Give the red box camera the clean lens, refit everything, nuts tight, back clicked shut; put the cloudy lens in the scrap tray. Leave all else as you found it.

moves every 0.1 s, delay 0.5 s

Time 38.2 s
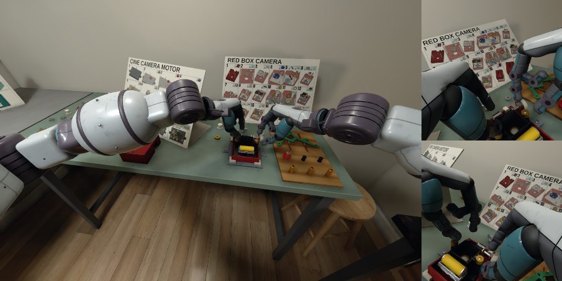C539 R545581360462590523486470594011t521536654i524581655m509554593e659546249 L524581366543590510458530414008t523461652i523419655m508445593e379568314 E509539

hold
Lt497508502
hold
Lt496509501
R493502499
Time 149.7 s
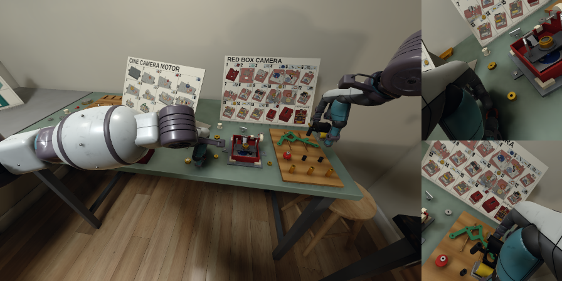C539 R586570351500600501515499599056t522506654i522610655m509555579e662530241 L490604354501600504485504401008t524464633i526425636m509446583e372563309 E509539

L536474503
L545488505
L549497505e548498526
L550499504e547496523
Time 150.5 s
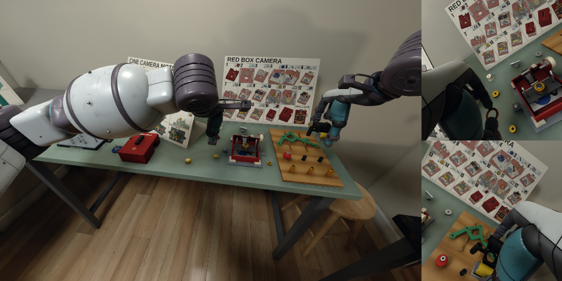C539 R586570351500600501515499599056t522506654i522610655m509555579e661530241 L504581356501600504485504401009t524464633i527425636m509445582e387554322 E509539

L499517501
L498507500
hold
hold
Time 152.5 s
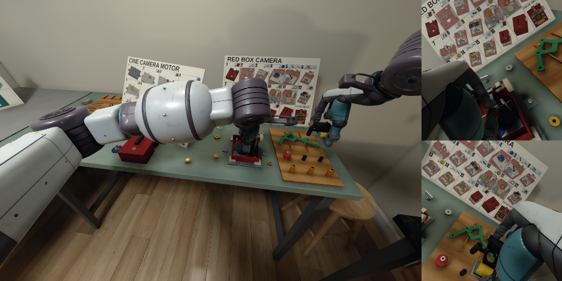C539 R586570351500600501515499599056t522506654i522610655m509555579e661530241 L530593360501600504485504401009t524464633i527425636m509445582e411559331 E509539

hold
L500501500
L500501500
hold
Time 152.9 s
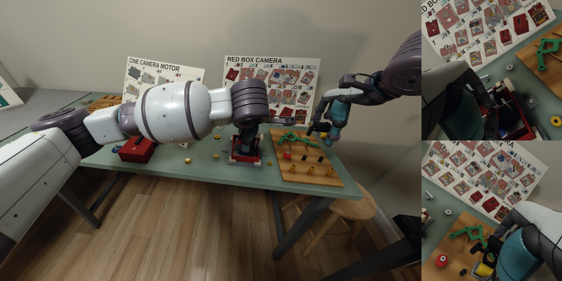C539 R586570351500600501515499599056t522506654i522610655m509555579e662530241 L529593360501600504485504401009t524464633i527425636m509445582e411559330 E509539

hold
hold
Lt500498499i500502499
Lt499500500i500501500
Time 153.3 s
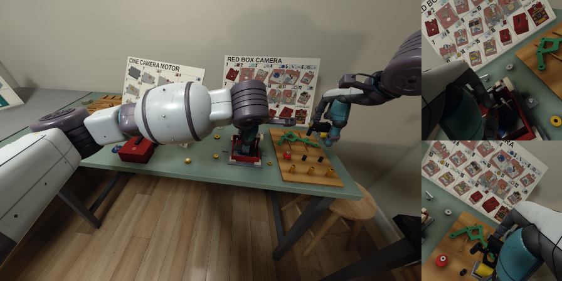C539 R586570351500600501515499599056t522506654i522610655m509555579e662530241 L530594360501600504485504401009t524464633i527425636m509445582e411559330 E509539

Lt500501500i500499500
hold
Lt501502500i500498500
Lt500504500i499494500m500500505
Lt500505500i499492500m500500507
Lt500503500m500500508
Lt500499500m500500506
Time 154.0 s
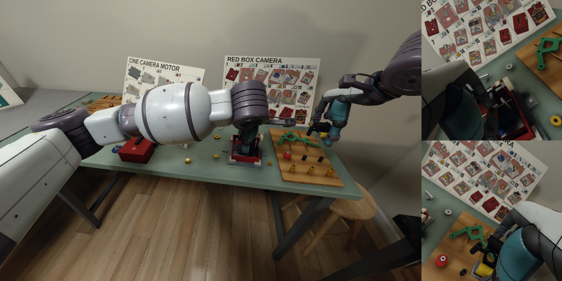C539 R586570351500600501515499599056t522506654i522610655m509555579e662530241 L530594360501600504485504401009t524464633i526425636m509445582e411559330 E509539

Lt500498500m500500504
L500496499
L500488499
L497481498t500503500i499497500m500500501
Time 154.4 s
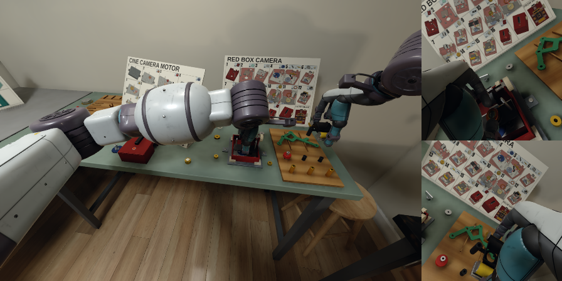C539 R586570351500600501515499599056t522506654i522610655m509555579e662530241 L529594360501600504485504401015t524468633i526419636m509446586e411559330 E509539

L492476496
L488478495e490487499
L487484496i500499499e488489498
L490492497
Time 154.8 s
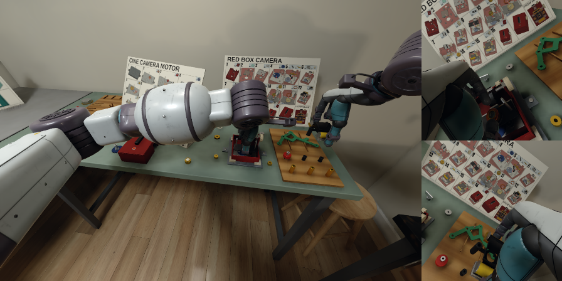C539 R586570351500600501515499599056t522506654i522610655m509555579e662530241 L529593360501600504485504401017t524468633i525416636m509446592e411559330 E509539

L495498499
hold
hold
hold
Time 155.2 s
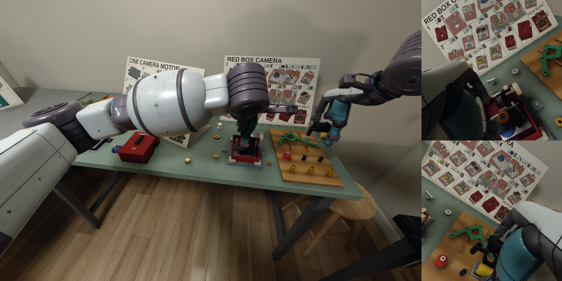C539 R586570351500600501515499599056t522506654i522610655m509555579e661530241 L526584359501600504485504401020t524470633i525413636m509446593e409555330 E509539

L493493499
R498500500 L485486499500501500500t500498500i500501500
R488500502 L474485496500502499500t500495500i500505500
R476500504 L465488493500502498500e461496485
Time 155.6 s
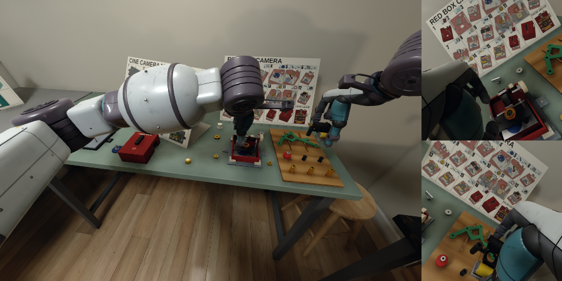C539 R586570351500600501515499599056t522506654i522610655m509555579e662530241 L524582358501600504485504401021t524471633i525413635m509446593e406554330 E509539

R464501505 L458493491499503497500t500500499i500501500e453497479
R455501507500500499500 L456495490499504497500t500498499i500501499m500500497e449500474
R451501508 L456496490499504497500t500501500i500501500m499500500e449501470
R451501507 L456496490498504497500t500502500i500501500e450500467
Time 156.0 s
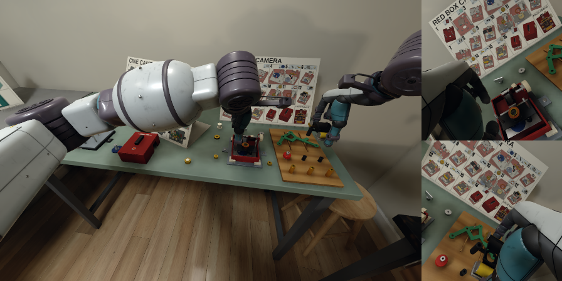C539 R586570351500600501515499599056t522506654i522610655m509555579e661530241 L521579358501600504485504401021t524470633i525413635m509446593e403552329 E509539

R451502507 L458497490498504497500t500499500i500503500m500500499e452499465
R451502507 L463497490499504497500t500501500i500500501m500500501e456498465
R451501507 L471498493499503498500t500497500i500501500m500500499
R452502507e469494538 L480499496t500499500i500499500m500500502
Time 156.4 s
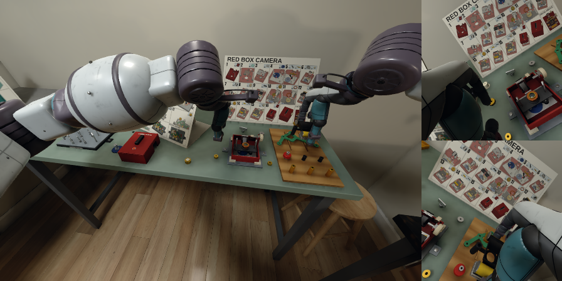C539 R571570354500600501515499599056t522506654i522610655m509555579e656529253 L504575354504600504480505402016t524467633i526416635m509446592e384551320 E509539

R459505507 L490499498499500499500
R469508506 Lm500500501
R483514503
R495517501
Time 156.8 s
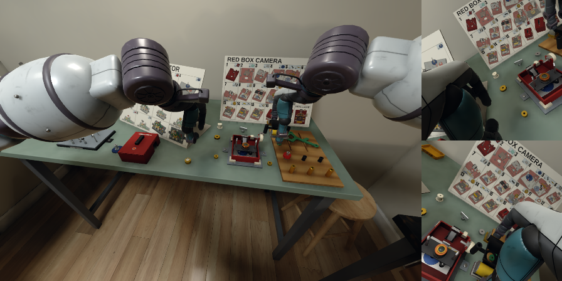C539 R550571357500600501515499599056t522506654i522610655m509555579e646526271 L487574349509600502475505403014t524467633i526419635m508446591e364551305 E509539

R500511500
hold
R500500499
hold
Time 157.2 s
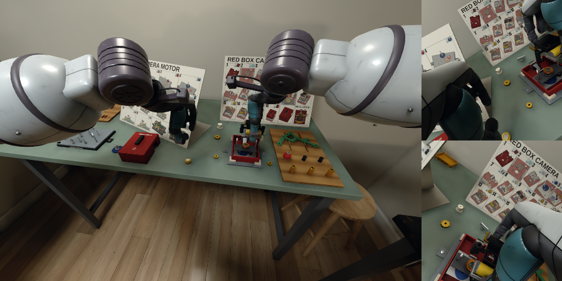C539 R532573360500600501516499599056t522506654i522610655m509555579e634526285 L481574348511599501474504404013t524466633i526418635m508446593e358551300 E509539

hold
hold
R501499500
R501499500
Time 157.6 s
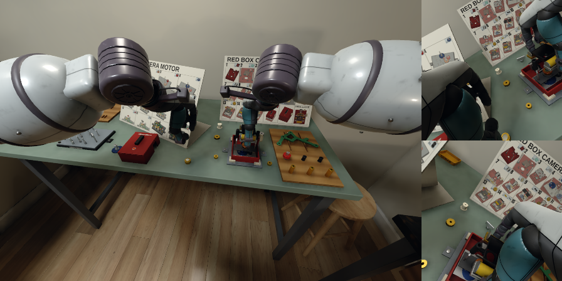C539 R530578360500600501515499599056t522506654i522610655m509555579e632528287 L481574348511599501474504404013t524466633i526418635m508446593e358551300 E509539

hold
hold
R501501500
R500504500e500499500
R500505500e500499500
